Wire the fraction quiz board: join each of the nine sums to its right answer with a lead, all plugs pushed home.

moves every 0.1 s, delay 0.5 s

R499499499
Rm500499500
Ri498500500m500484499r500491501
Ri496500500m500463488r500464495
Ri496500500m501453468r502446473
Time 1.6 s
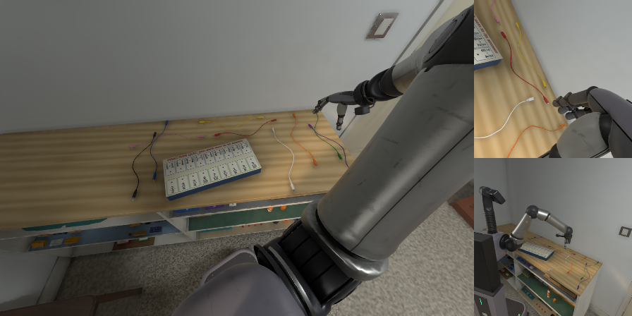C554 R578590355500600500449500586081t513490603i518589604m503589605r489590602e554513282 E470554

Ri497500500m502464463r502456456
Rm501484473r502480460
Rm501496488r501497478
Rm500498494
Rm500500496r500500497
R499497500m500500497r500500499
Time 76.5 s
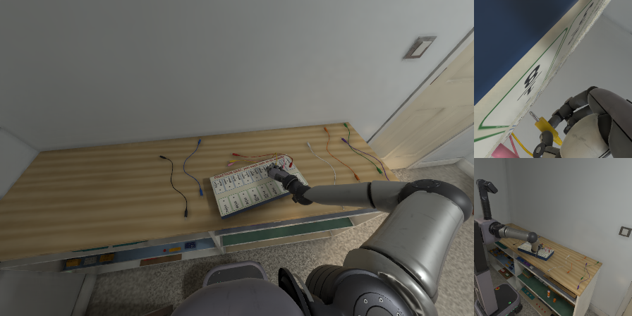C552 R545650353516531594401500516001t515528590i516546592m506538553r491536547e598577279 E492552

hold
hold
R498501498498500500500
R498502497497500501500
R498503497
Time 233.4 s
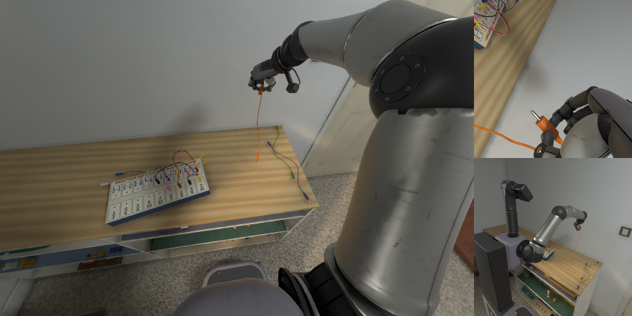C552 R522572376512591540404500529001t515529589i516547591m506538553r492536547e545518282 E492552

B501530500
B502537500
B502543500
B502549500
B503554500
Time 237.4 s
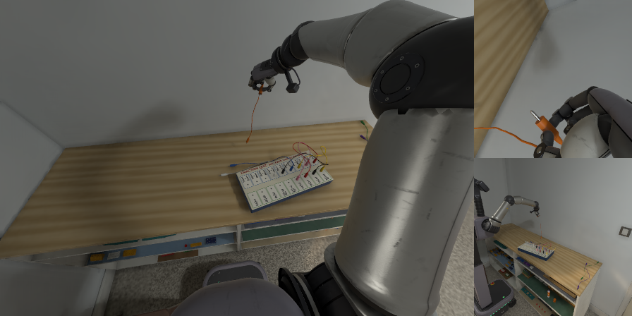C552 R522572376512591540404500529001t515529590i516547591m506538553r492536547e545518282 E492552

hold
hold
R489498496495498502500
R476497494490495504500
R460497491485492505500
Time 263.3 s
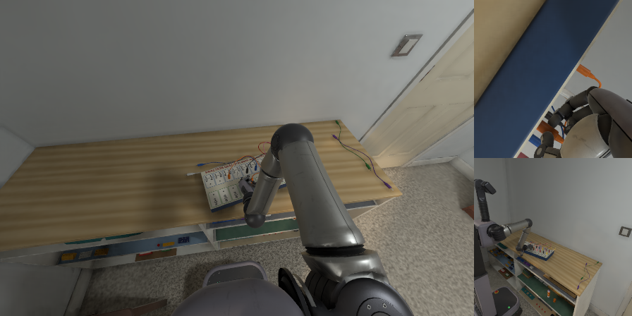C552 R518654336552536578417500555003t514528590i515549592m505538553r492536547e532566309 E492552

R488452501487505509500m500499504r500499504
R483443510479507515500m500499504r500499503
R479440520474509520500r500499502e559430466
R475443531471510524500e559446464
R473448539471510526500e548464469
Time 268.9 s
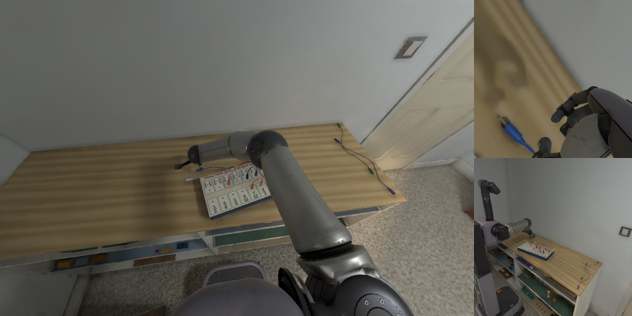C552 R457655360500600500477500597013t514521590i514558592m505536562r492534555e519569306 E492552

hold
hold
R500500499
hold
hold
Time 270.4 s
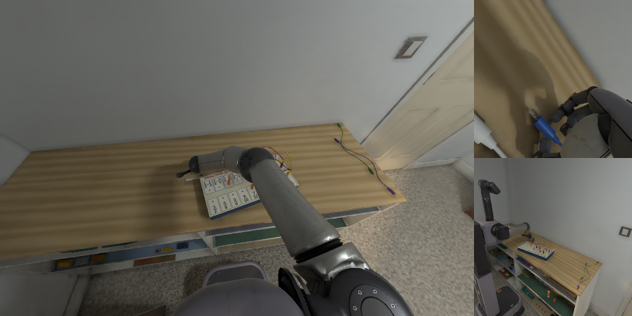C552 R456668359500600500478500598013t514521590i514558592m505536562r492534555e514581304 E492552

Rt500503500i500495500
Ri500495500
R499498499t500502500i500495500
R499497499t500502500i501495500
R499493499t500501498i500497498
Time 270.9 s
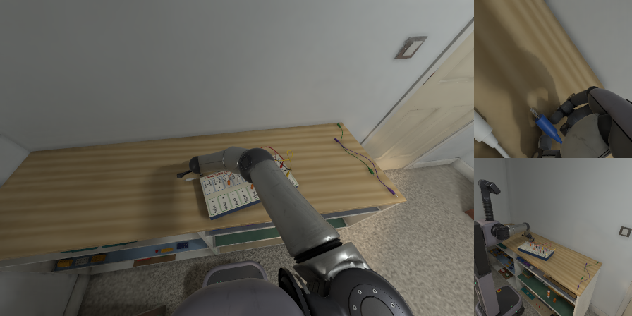C552 R456669359500600500478500598008t514524591i515554592m505536562r492534555e514582304 E492552

R500489499t501508495i502492494m500500498r500501499
Rt502514491i503487490m500500497r500500497
Rt502516491i503486490
R500497499t502516492i503485491m500500497r500500498
Rr500500498
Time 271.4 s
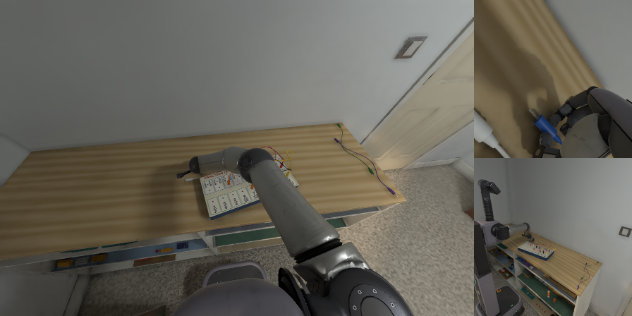C552 R456669359500600500478500598003t514527591i515548593m505536562r492534555e514582304 E492552

Rm500500497r500500498
Rr500500498
R501493498500499499500
R503482496501497496500m500500498r500500498
R506465494502493491500
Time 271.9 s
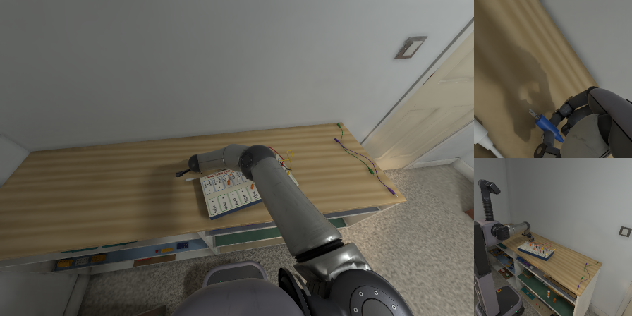C552 R456667359500600500478500598000t514529589i516547591m505536559r492534552e514579305 E492552

R509447491504488485500
R513432490506485480500m500501498r500501499
R517423490508485477500
R520420492510487477500
R520422495510490478500e511446485
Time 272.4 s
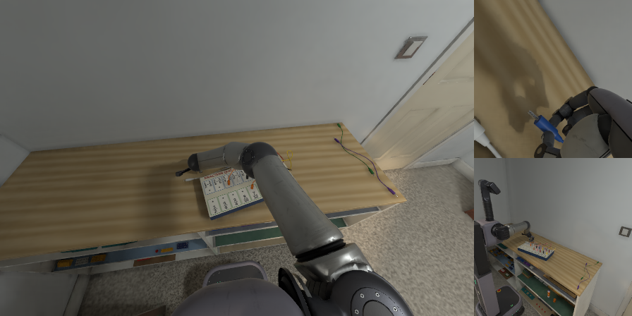C552 R456663358502600500476500597000t514529589i516546591m505536555r492534549e515577305 E492552

R518432498509493481500t503515492r499501499e510457485
R515447499507495485500e507468487
R510465500504497489500
R505481500
hold
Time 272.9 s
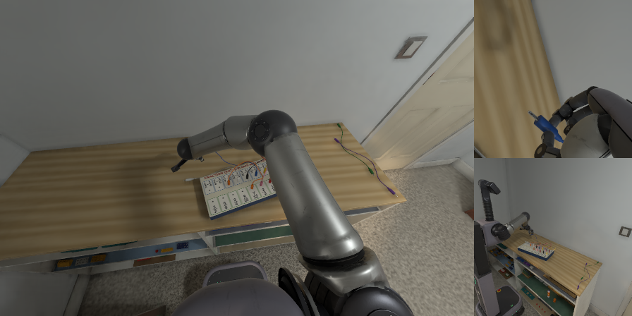C552 R463634356529595514458499591001t514529589i516546591m505537553r492535548e518554303 E492552

hold
R500498499
hold
R500499499 B499501500
B492505500
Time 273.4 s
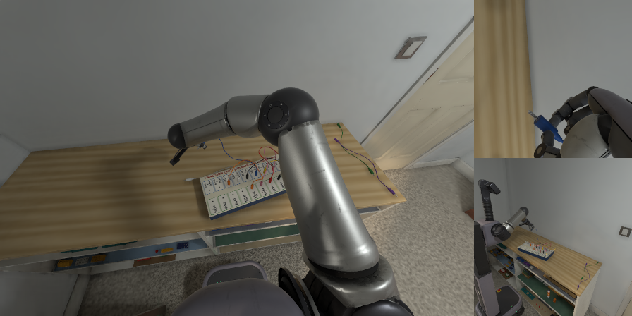C552 R469617356544587523452500588001t514529589i516546591m505537553r491536547e521541298 E492552

B479513499
R499498496501500500500 B467520499
B463522499
B467520499
B478513499
hold
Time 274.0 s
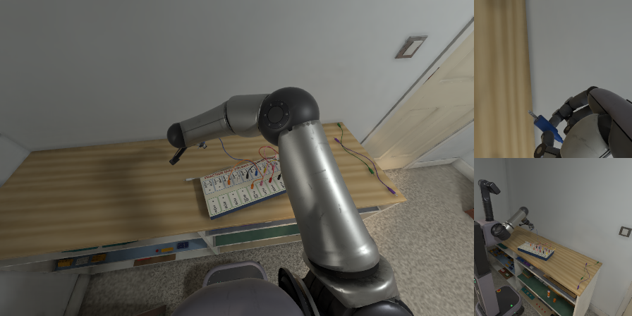C552 R469616356544587523452501588001t514529589i516546591m505537553r491536547e521540297 E492552

hold
hold
hold
hold
hold
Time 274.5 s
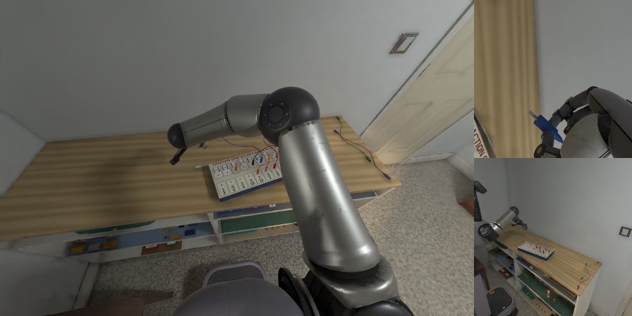C552 R469616357544586524453500588001t514529589i516546591m505537553r491536547e522540300 E492552

hold
hold
R510498494503497496500
R522495487506494491500
R539492478512488483500
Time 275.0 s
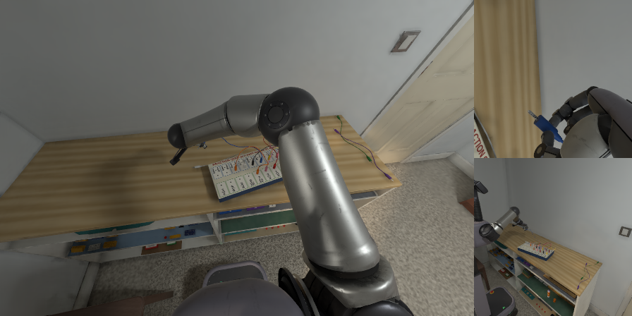C552 R469616356544587524452500588001t514529589i516546591m505537553r491536547e521540298 E492552

R553490471516484477500
R565492465518481475500
R572497464517481475500e520470479
R571515467513482478500e516487492
R565534474509484481500e508508509
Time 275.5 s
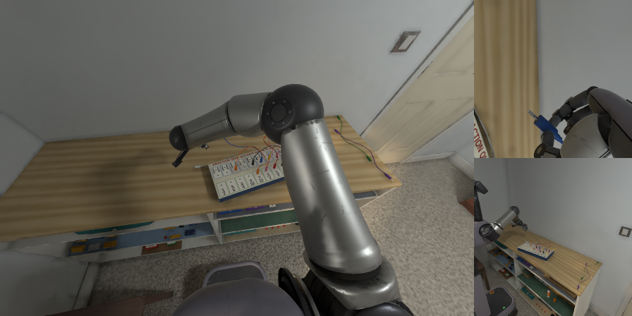C552 R472616355547584527450500587001t514529589i516546591m505537553r491536547e523538297 E492552

R550555488507485486500e496533527
R535567501507487490500e489554538
R524566512508489495500
R518557518509491499500
R514542517507494502500
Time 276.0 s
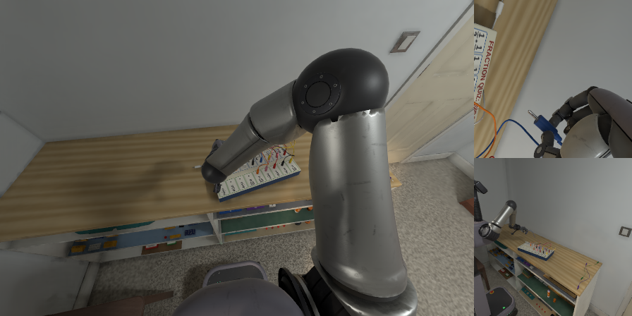C552 R499614343559555558429501571001t515529589i516546591m505537553r491536547e529525289 E492552

R510529514505497502500
R506516509
Rt503515493i504485489
hold
hold
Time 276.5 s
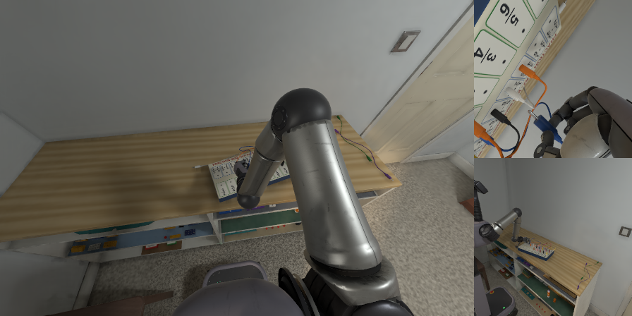C552 R515638344554540574418504557001t515529589i516546591m505537553r491536547e527544302 E492552

hold
hold
R498503497502499499500
R497506495504499497500
R497509495504500497500
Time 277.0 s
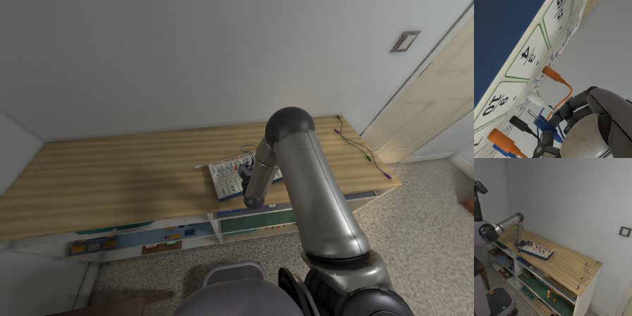C552 R517645348551537577417500555001t515529589i516546591m505537553r491536547e527553305 E492552

R498510496503500498500
R498509498502500499500
R499507499
R500505499
R500504499
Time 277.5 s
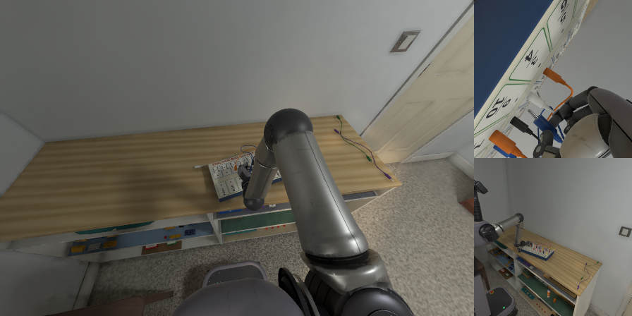C552 R517646348551535578416500555001t516529590i516546591m505537553r491536547e526555306 E492552

R499503498
R498502496
hold
R498501497
hold
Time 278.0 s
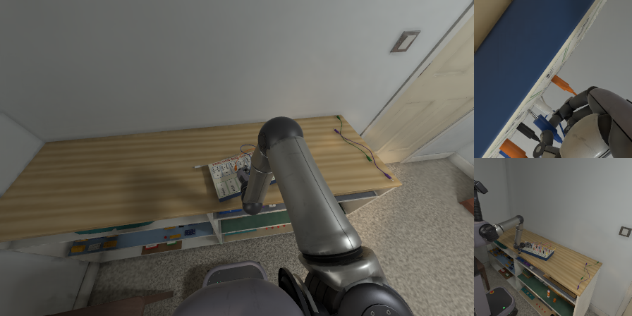C552 R517650347552532579416500555001t516529590i516546591m505537553r491536547e524560306 E492552

hold
hold
R499501498
R498502497499500501500
R498503496498500501500
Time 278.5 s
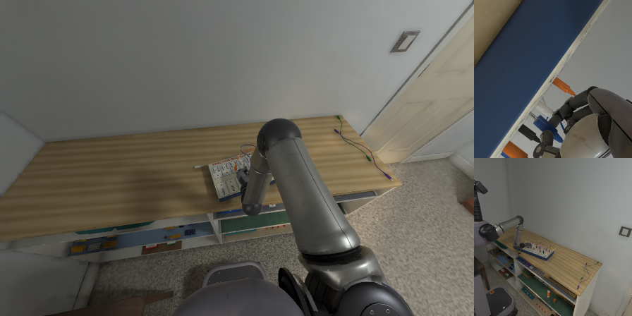C552 R516651347552532579416500555001t515529590i516546591m505537553r491536547e523561307 E492552

R498504496
R499505496498500501500
R500506497498500501500
R500507498498500501500
R501508498
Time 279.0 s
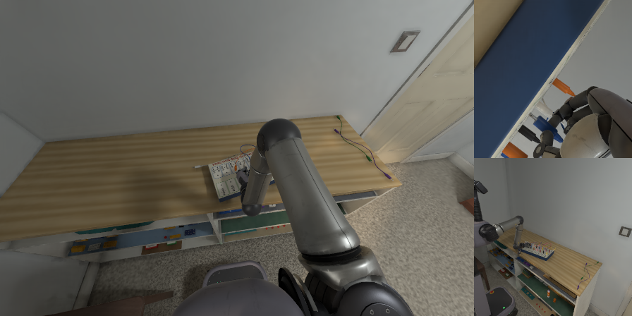C552 R516651346552532579416500555001t515528590i516546591m505537553r491536547e523561307 E492552

R501509498
R501508499
hold
hold
hold
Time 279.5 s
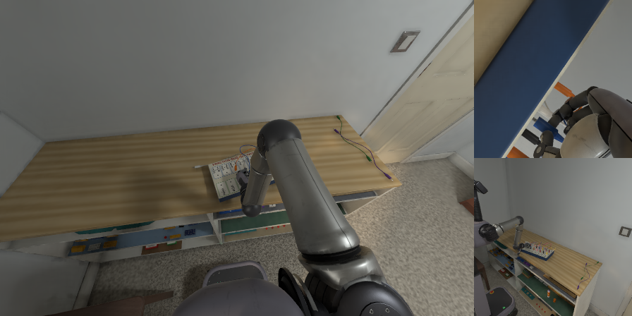C552 R516652346551535579416499555001t515529590i516547591m505537553r491536547e524562307 E492552

R500502499t502508497i502491495
R499500499t501500500i500499500
R496497493t500498500i500501500
R491495487t500497500i499502500
R488491481t500496500i499503499
R486487480t500493501i499509500m500500502r500499502e497492498
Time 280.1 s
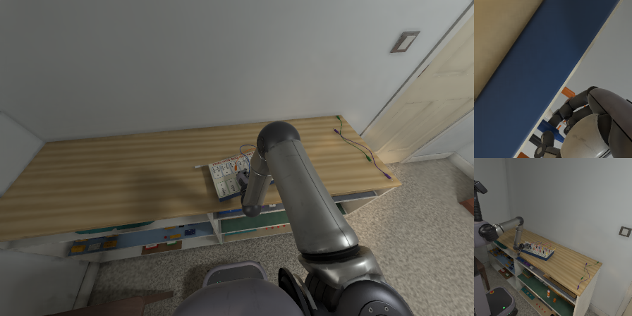C552 R516654346551535579416499555001t514529590i516547591m505537553r491536547e524563308 E492552

R488481484t500496500m500500505r500499504e499486497
R490475490499501501500m500499506r501498505
R490463496494503504500m500499506r501499505
R488452501487505509500m500500504r500499504
R483443512479507515500m500500503r500500503
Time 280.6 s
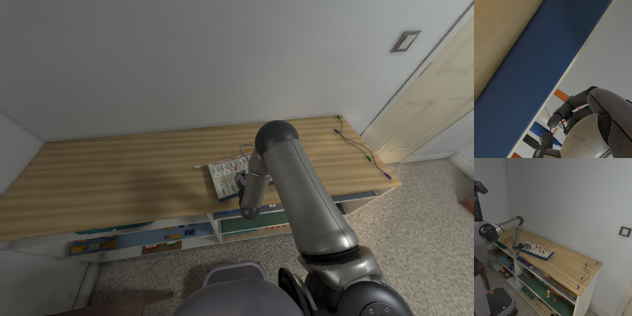C552 R514653342551536578416500555005t514526590i515549592m505537553r491536547e522562306 E492552

R478440523474509520500e552431468
R475443534471510524500e550446468
R473449542470510526500e535463473
R473455545473509525500e514476480
R474461543478507522500e495485486
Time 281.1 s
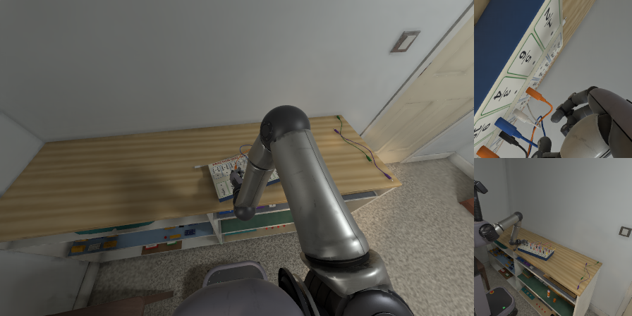C552 R509641338552543574418500557012t514522590i515557592m505536561r492534553e525549303 E492552

R478468536484505518500
R482475527490503513500
R489484517495502508500
hold
R498497502
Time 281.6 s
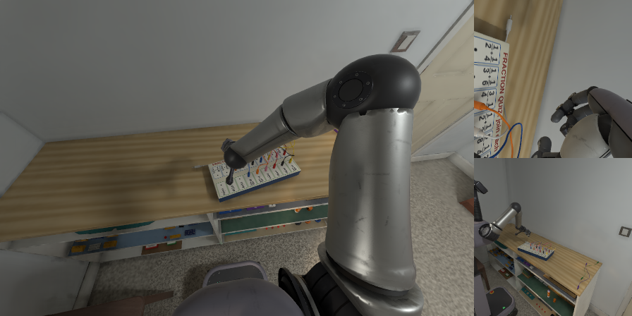C552 R500620352541581541428502569012t514522590i515557592m505536562r492534555e541527292 E492552

hold
hold
hold
B500499500
B500494500
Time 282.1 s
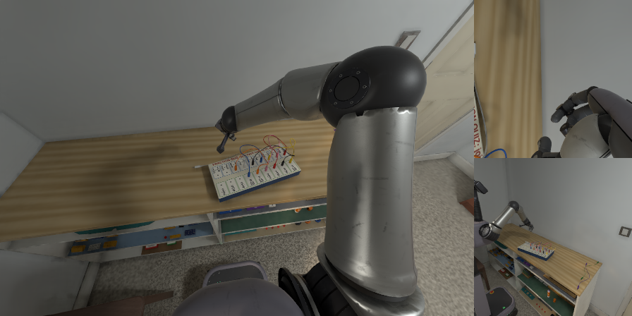C552 R493611362528593526431500572012t514522590i515557592m505536562r492534555e538525290 E492552

B501487500
B502479500
B502471500
B502465500
B502459500
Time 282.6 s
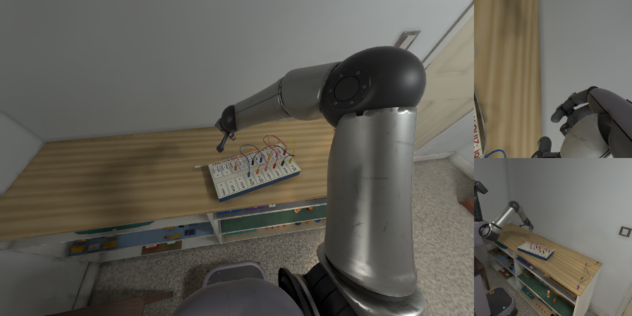C552 R493611362527593526431500572012t514522590i515557592m505536562r492534555e538525290 E492552

B502453500
B503448501
B504443501
B504439500
B503435500
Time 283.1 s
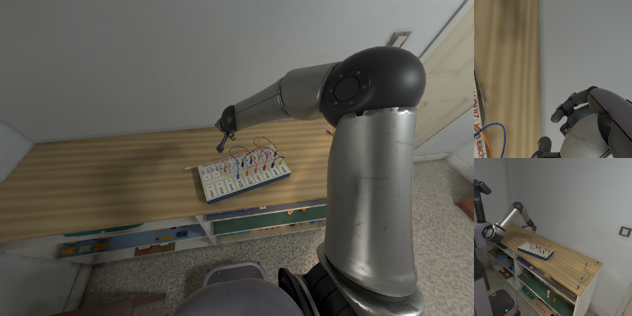C552 R493611362527593526431500573012t514522590i515557592m505536562r492534555e536525290 E492552

B503433500
B504431500
B505430500
B504429501
B504430501
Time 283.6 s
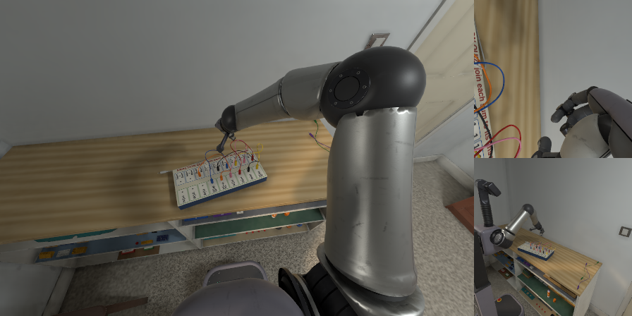C552 R493611362527593526431500573012t514522590i515557592m505536562r492534555e535525289 E492552

B504431500
B504433500
B504436500
B503440500
B503444500
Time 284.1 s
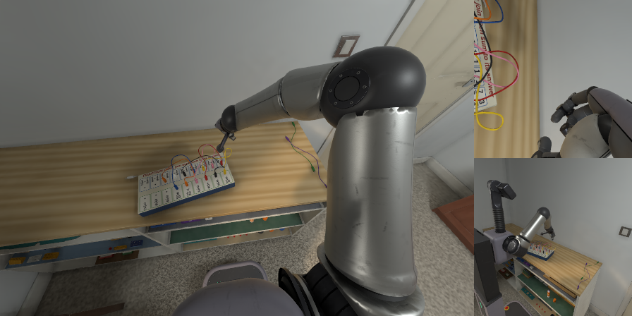C552 R493611362527593526431500573012t514522590i515557592m505536562r492534555e534525289 E492552

B503449501
B503454501
B502460500
B502466500
B502473500
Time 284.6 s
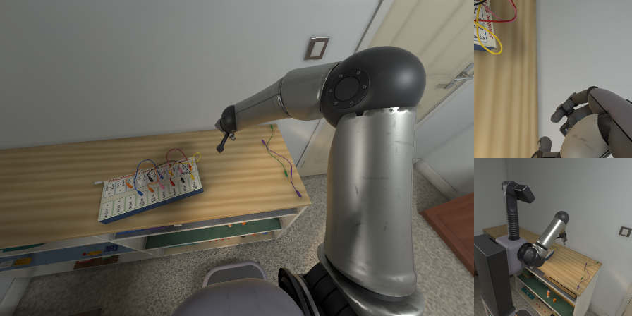C552 R493611362527593526431500573012t514522590i515557592m505536562r492534555e535525289 E492552

R498499499500500500500 B501480500
B500487500
hold
hold
hold
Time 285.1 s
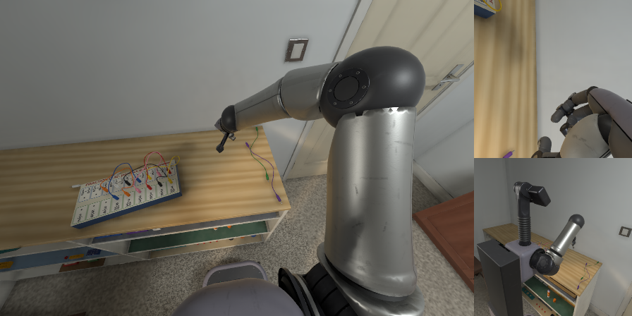C552 R492611362527593526431500572012t514522590i515557592m505536562r492534555e536525290 E492552

hold
hold
R509504493499495500500
R518509484498489501500
R532516473496481502500
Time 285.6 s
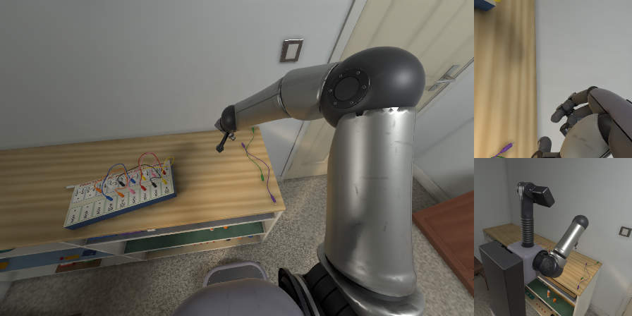C552 R493611362527593526431500572012t514522590i515557592m505536562r492534555e538525290 E492552

R544522463494475503500
R553528455493469499500e527490485
R557531451493465495500e511489486
R557536449491463494500
R556540450488463495500
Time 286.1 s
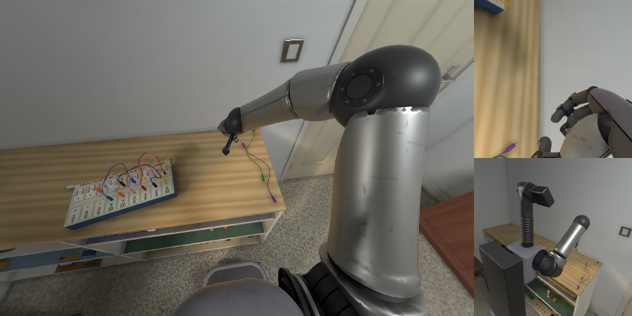C552 R497613359525593527426501567012t514522590i515557592m505536562r492534555e541525290 E492552

R554547454484464498500
R551552459481464501500
R543552467480464503500e499542536
R534549475481466504500e496548537
R524541482486474504500
